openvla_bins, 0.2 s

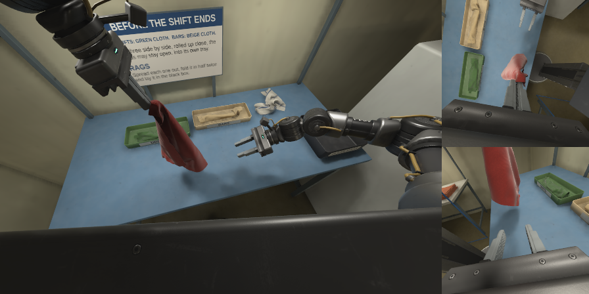R 75 10 603, -87 37 32, -16 -83 53, 42. L -173 -102 338, 23 48 85, 24 82 -52, 2. Base. Head -3 57. Camera 670, 0 -54 -84

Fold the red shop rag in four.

128 128 128 128 128 128 97 128 128 128 128 128 128 0 128 128 128 128 128
